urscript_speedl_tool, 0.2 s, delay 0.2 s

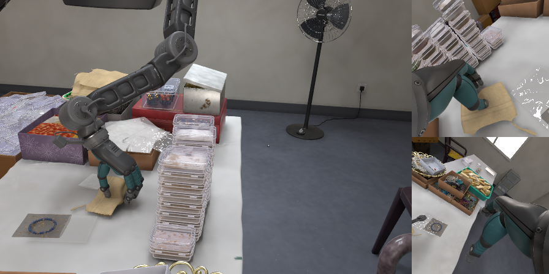R -469 199 765, 0 100 0, -8 0 -100, 96, tips 15 -12 123, 21 106 124, 4 106 125, -13 107 122. L -195 534 774, -3 100 0, -97 -3 25, 38, tips 15 -20 124, 21 -73 125, 4 -73 126, -13 -74 122. Camera 565, 2 43 90, 100 -4 0

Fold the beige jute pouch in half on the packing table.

speedl(in_tool([0.000, 0.000, 0.000, 0.00, 0.00, 0.00]), a=5) # right
rq_move(0) # right
set_thumb([0.000, 0.000, 0.000]) # right
set_index([0.000, 0.000, 0.000]) # right
set_middle([0.000, 0.000, 0.000]) # right
set_ring([0.000, 0.000, 0.000]) # right
speedl(in_tool([-0.002, 0.021, -0.007, 0.19, 0.02, -0.01]), a=5) # left
rq_move(155) # left
set_thumb([0.000, 0.000, 0.000]) # left
set_index([0.000, 0.000, 0.000]) # left
set_middle([0.000, 0.000, 0.000]) # left
set_ring([0.000, 0.000, 0.000]) # left
